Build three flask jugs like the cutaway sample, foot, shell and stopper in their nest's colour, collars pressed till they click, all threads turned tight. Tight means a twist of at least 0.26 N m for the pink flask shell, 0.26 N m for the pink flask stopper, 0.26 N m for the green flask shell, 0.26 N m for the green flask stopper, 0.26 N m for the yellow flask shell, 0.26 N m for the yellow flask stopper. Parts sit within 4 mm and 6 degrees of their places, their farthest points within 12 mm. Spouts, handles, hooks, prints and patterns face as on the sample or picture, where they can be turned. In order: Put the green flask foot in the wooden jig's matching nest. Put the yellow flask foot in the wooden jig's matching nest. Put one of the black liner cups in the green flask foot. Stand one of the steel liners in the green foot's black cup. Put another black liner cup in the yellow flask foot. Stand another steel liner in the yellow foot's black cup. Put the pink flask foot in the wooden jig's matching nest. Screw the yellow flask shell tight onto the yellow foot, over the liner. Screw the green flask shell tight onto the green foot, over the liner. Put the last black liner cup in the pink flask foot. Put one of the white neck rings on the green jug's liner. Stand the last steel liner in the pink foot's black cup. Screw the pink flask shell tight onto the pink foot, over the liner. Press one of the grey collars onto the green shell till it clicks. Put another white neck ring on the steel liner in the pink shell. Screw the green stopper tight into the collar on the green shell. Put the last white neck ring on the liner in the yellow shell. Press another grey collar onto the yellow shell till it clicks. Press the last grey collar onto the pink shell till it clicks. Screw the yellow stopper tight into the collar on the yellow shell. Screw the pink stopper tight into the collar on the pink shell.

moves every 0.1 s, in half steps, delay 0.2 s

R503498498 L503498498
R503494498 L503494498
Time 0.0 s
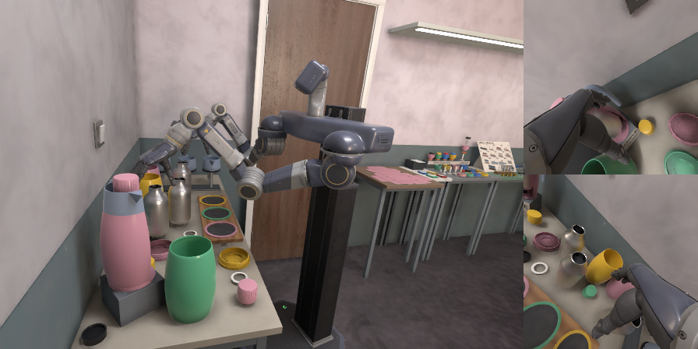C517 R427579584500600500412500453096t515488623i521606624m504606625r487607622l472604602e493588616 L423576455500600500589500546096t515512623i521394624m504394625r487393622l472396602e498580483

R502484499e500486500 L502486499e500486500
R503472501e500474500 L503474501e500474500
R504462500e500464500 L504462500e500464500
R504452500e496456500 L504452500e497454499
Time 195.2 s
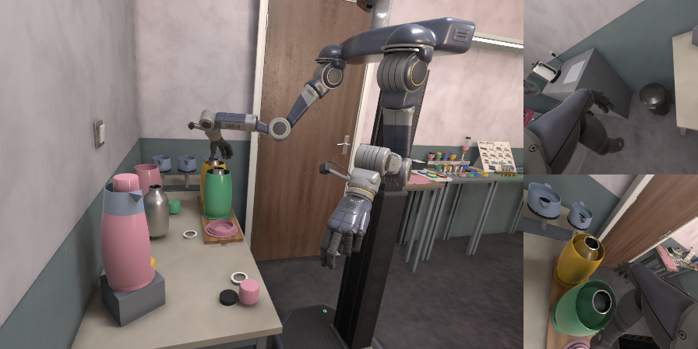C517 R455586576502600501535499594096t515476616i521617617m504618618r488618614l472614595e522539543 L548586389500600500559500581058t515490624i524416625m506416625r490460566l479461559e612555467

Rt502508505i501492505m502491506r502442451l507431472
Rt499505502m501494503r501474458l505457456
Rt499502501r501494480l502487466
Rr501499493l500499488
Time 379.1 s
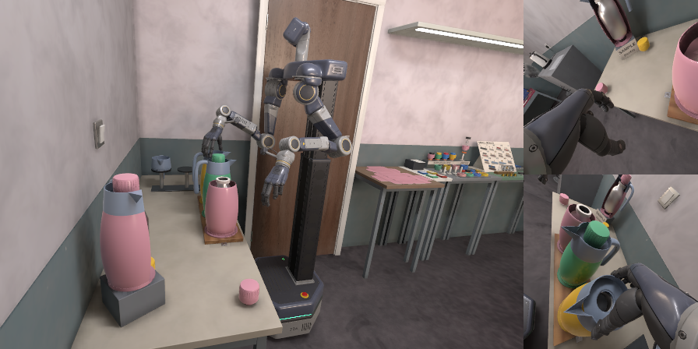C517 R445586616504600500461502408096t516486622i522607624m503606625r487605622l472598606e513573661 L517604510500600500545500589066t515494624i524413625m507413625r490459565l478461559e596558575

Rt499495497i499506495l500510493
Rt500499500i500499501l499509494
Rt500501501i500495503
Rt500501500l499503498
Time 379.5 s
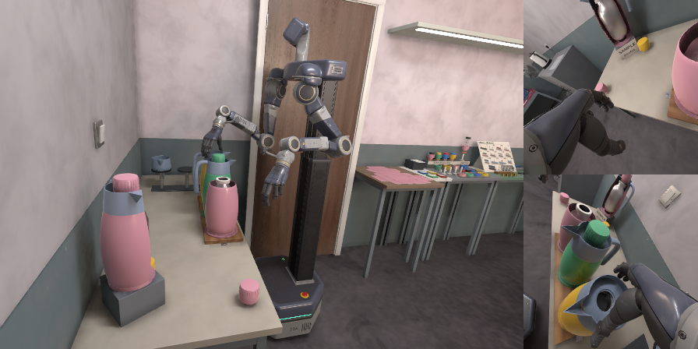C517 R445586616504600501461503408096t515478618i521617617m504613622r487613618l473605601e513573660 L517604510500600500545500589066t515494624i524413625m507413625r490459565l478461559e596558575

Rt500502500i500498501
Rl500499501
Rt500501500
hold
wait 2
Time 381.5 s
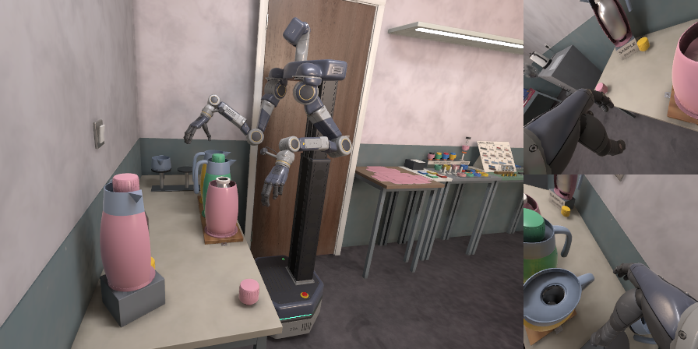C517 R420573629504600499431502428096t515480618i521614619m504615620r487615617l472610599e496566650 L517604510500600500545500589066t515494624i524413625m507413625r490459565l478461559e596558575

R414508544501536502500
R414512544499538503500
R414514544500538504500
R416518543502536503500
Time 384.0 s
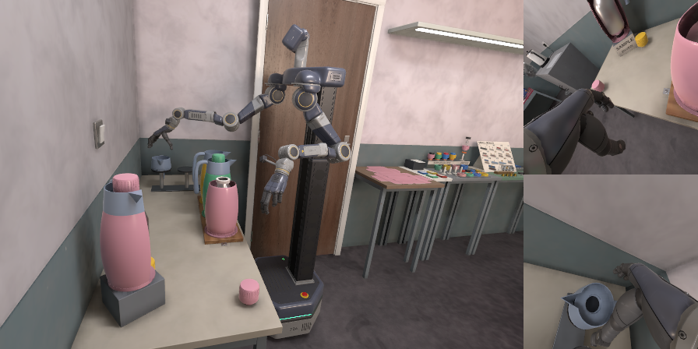C517 R358595659501600500400501510096t515480618i521614619m504615620r487615617l472610599e462549654 L517614510500600500545500589066t515494624i524413625m507413625r490459565l478461559e596566575

R503518501e499530498 L501520502e498534497
hold
hold
hold
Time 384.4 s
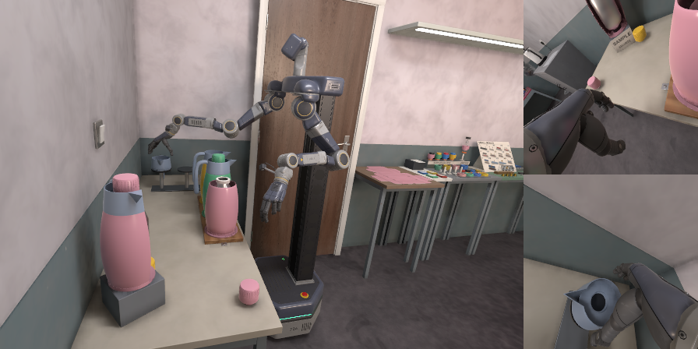C517 R358603659501600500400501510096t515480618i521614619m504615620r487615617l472610599e461558654 L517622510500600500545500589066t515494624i524413625m507413625r490459565l478461559e597575575

hold
hold
R503510501499500503500
R503522501
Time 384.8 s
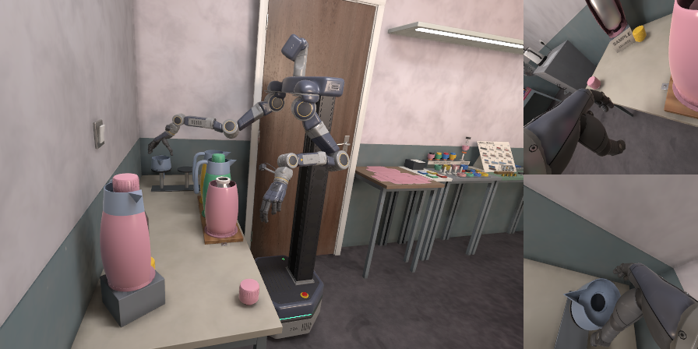C517 R358602659501600500400501510096t515480618i521614619m504615620r487615617l472610599e461557654 L517622511500600500545500589066t515494624i524413625m507413625r490459565l478461559e597575575

R503532501
R503534501 L503498501
R503530501
R503520501
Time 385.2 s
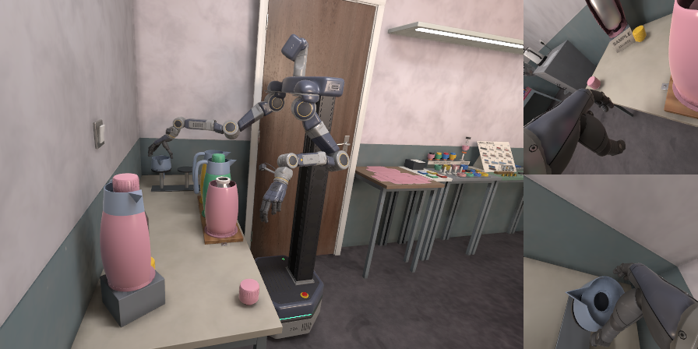C517 R358608659500600500400500510096t515480618i521614619m504615620r487615617l472610599e462559655 L517622511500600500545500589066t515494624i524413625m507413625r490459565l478461559e597575575

R503508501
hold
Rt500504503i500495503m500496503r500496503l500493505
Rt500511506i500488506m500488505r500488505l500491506
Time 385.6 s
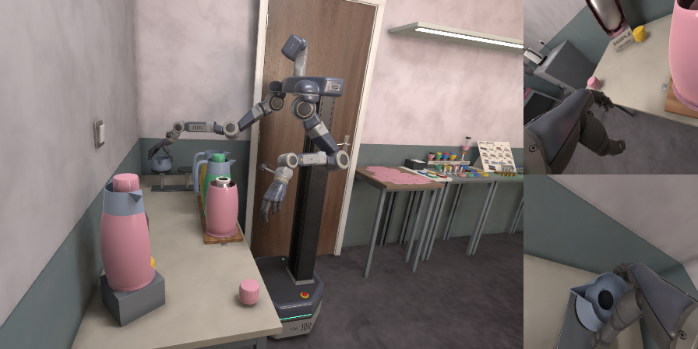C517 R358612659500600500400500510096t515480618i521614619m504615620r487615617l472610599e462560656 L517621511500600500545500589066t515494624i524413625m507413625r490459565l478461559e597575575

Rt500512505i500487505m500487504r500488504l500493504
Rt500504501i500497501m500498501r500493502l500499501
Rt500507501i500497501m500502499
Rt500517503i500494502m500499500
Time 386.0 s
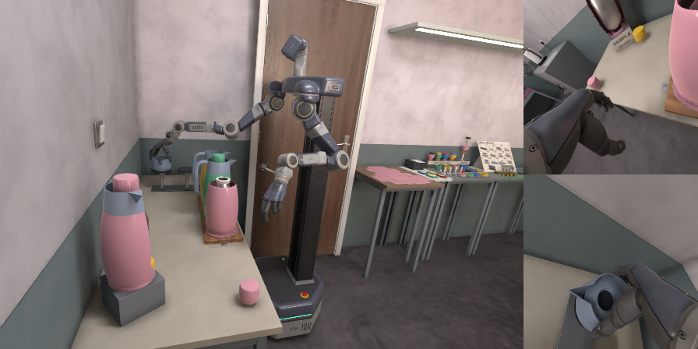C517 R358611659499600500400499510096t515486622i521605624m504605625r487604621l473600605e462560656 L517621510500600500545500589066t515494624i524413625m507413625r490459565l478461559e597575575

Rt500526504i500487504m500494501
Rt500523503i499485504
Rt500523503i499482504m500491501r500499500l500501500
Rt501528505i499479505m500489502r500494500l500497501
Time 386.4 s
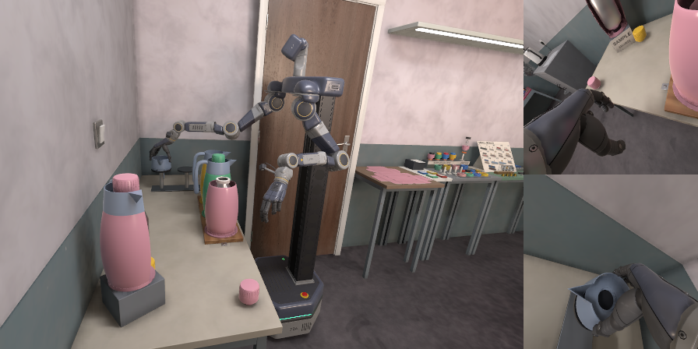C517 R358611659499600500400499510096t515491623i521607624m504607624r487604621l472601604e463560656 L517621510500600500545500589066t515494624i524413625m507413625r490459565l478461559e597575575

hold
Rt501530504i499482504l500498501
hold
R503502501t500531505m500491501r500496501
R503490501
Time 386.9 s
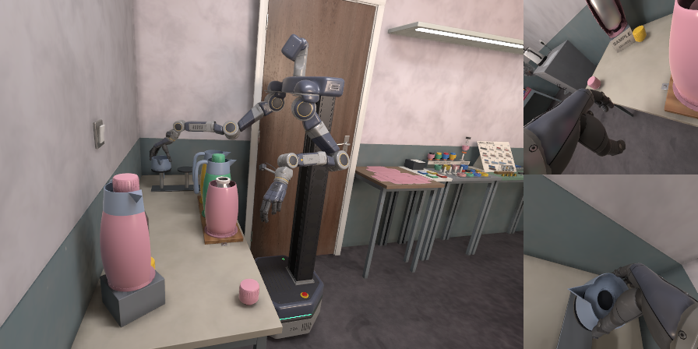C517 R358611659499600500400499510096t515488623i521606624m504606625r487600621l472598605e462559656 L517621510500600500545500589066t515494624i524413625m507413625r490459565l478461559e597575575

R503476501
R501450502
R501426502501496502500i500482504r501498500
R503408501500488500500
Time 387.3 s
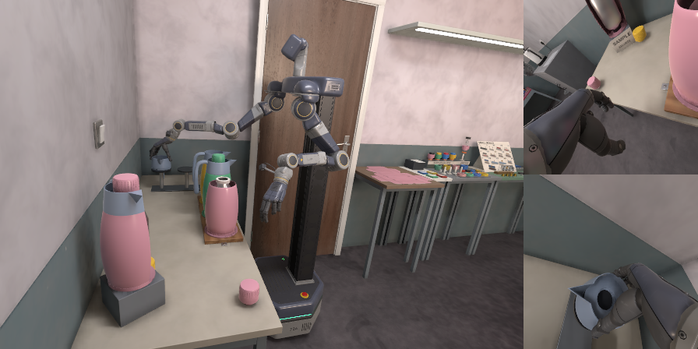C517 R358609659500600500400500510096t515488623i520605624m504606625r487599622l472598605e462559655 L517622511500600500545500589066t515494624i524413625m507413625r490459565l478461559e597575575

R503400501500482500500
R501394502500480500500
R504394503500480500500
R506396499500478500500
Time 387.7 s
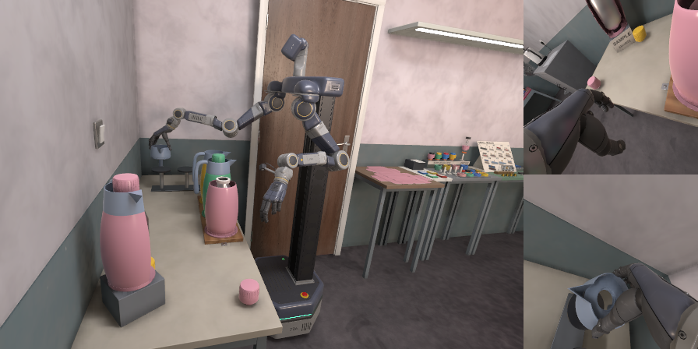C517 R358591659499600500400499502096t515488623i521605624m504606625r487600621l472598605e460555654 L517621510500600500545500589066t515494624i524413625m507413625r490459565l478461559e597575575

R511404491500478500500e478452494
R518416483500478500500
R526428474500478500500
R535442464500480500500
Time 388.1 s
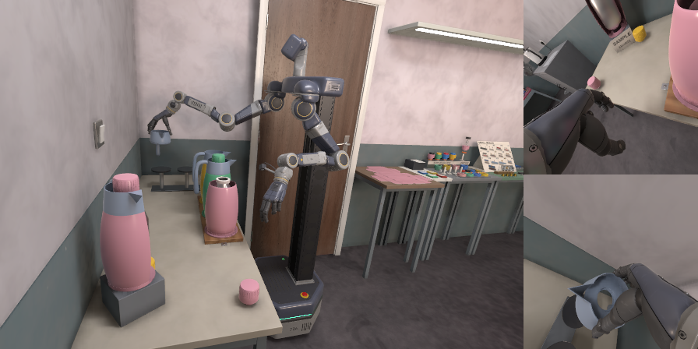C517 R359569659500600500401499486096t515488623i521605624m504606625r488600621l472598605e455546653 L517621511500600500545500589066t515494624i524413625m507413625r490459565l478461559e597575575

R543454455500478500500
R551468444500478500500t499530505r500496501
R559478437500480500500
R566490431500478500500
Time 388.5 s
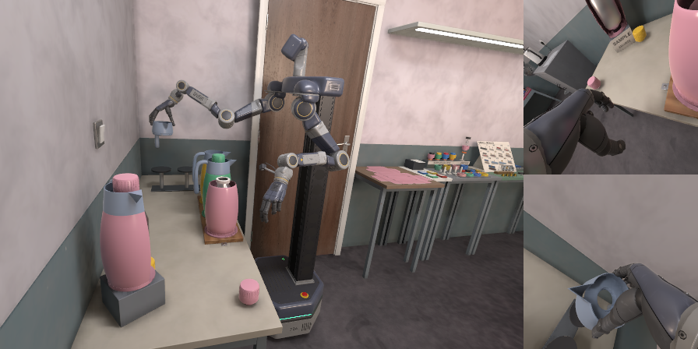C517 R366556650499600500405499469096t515488623i521605624m504606625r488600621l472598605e456543649 L517622511500600500545500589066t515494624i524413625m507413625r490459565l478461559e597575575

R571496426500478500500
R571498423499478498500i500483504r500498500
R571498423499478498500e539520460
R571500423500478500500e541518459
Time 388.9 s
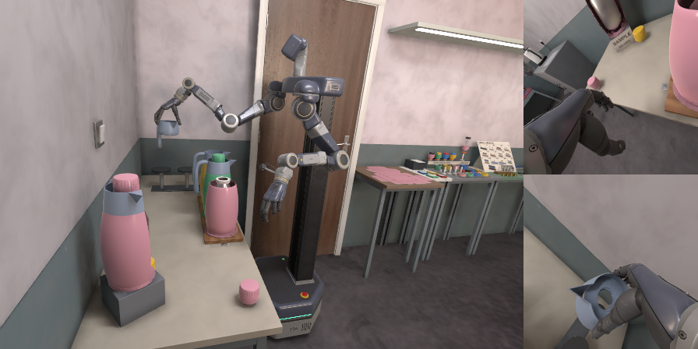C517 R380553635499600500411499454096t515488623i521605624m504606625r487600622l472598605e462549641 L517622510500600500545500589066t515494624i524413625m507413625r490459565l478461559e597575575

R572500425502480499500
R572498425500480500500
R571498423500478500500
R571498423500478500500r500496501
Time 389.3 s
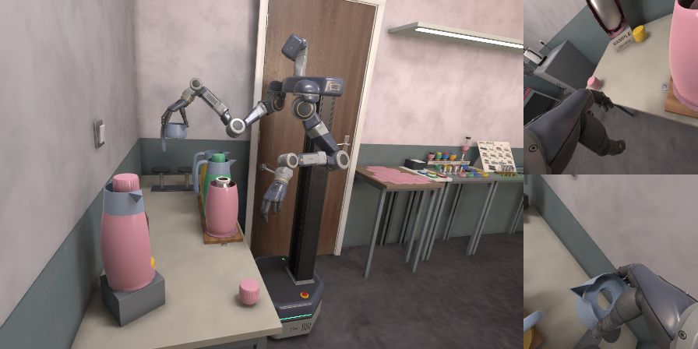C517 R395553617499600500420499440096t515488623i521605624m504606625r487600622l472598605e471553632 L517622510500600500545500589066t515494624i524413625m507413625r490459565l478461559e597575575

R572498425499478498500
R572498425499478498500
R570498424500478500500
R570498424500478500500e538504474
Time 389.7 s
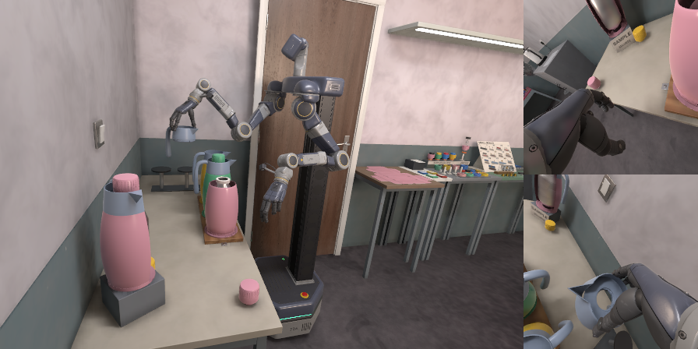C517 R411553600499600500431499427096t515490624i521604625m504606625r487599622l472598605e479557626 L517622510500600500545500589066t515494624i524413625m507413625r490459565l478461559e597575575

R572498425500478500500e540500473
R572498425500480500500 L501498502
R571498426500480500500
R571498426497478499500t501528504i499483504m500490501r501497500
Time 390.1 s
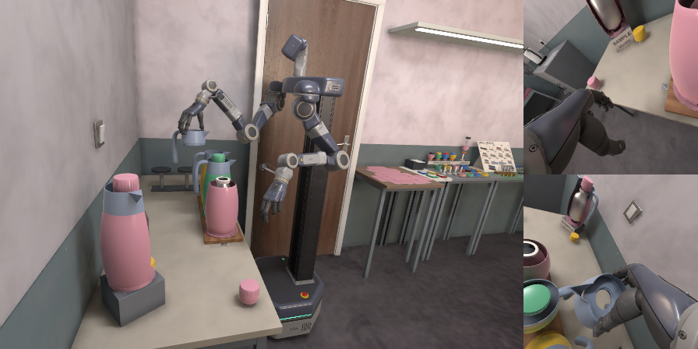C517 R426553582499600500445500417096t515491624i521604625m504605625r487599622l472598605e488558621 L517622510500600500545500589066t515494624i524413625m507413625r490459565l478461559e597575575

R571498426497478499500
R571502426500478500500
R569504427500478500500
R566516431498478501500
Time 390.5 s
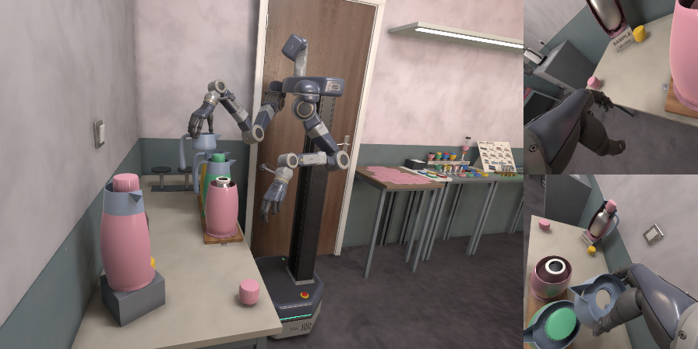C517 R442553564500600499459499409096t515491624i521605625m504605625r487599622l472598605e495557617 L517622510500600500545500589066t515494624i524413625m507413625r490459565l478461559e596575575

R562530435498478501500e534504490
R558546440500478500500
R555558444500480500500
R551568448498480501500
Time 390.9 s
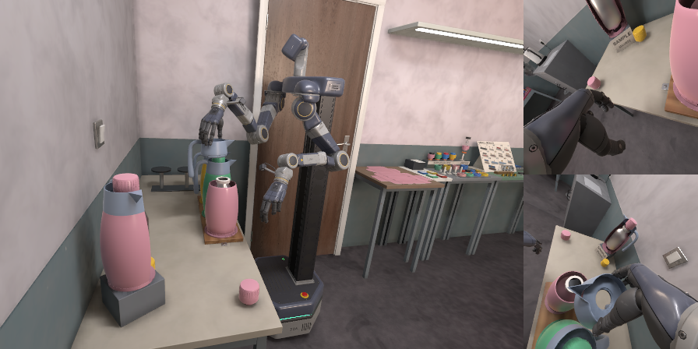C517 R456558548500600500475500403096t515491624i521605625m504605625r487598622l472598605e501557614 L517622510500600500545500589066t515494624i524413625m507413625r490459565l478461559e596575575

R543568455497482499500
R529558474498488501500
R511544491
R503526501
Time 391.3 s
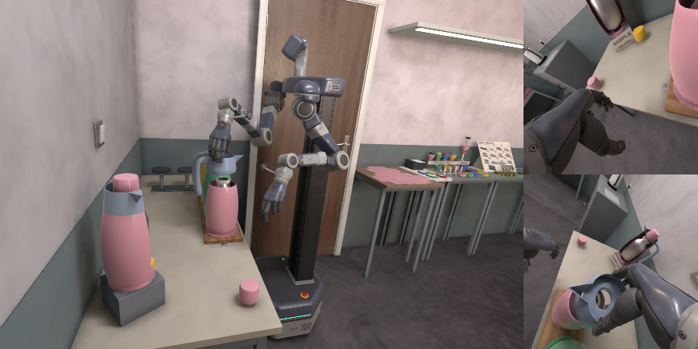C517 R467572536500600500490500400096t515491624i521605625m504605625r487598622l472598605e506560615 L517622510500600500545500589066t515494624i524413625m507413625r490459565l478461559e596575575

hold
hold
Rt500527504r502496501
hold
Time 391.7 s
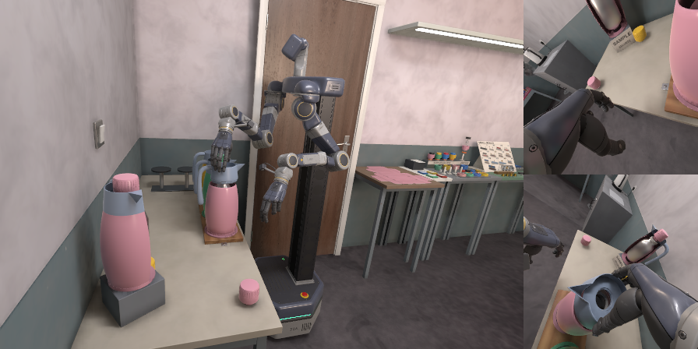C517 R468579534500600499492499400096t515491624i521605625m504605625r487598622l472598605e507563616 L517622510500600500545500589066t515494624i524413625m507413625r490459565l478461559e596575575

hold
Rr501498500
hold
R501498506
hold
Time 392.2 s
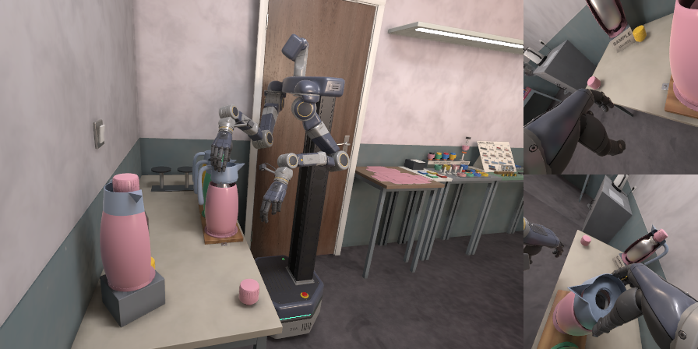C517 R468579534500600499492499400096t515490624i521604625m504605626r488598622l472598605e507563616 L517622510500600500545500589066t515494624i524413625m507413625r490459565l478461559e596575575

hold
hold
R501504502504498503500
R498512501505494504500
R498520501506494506500
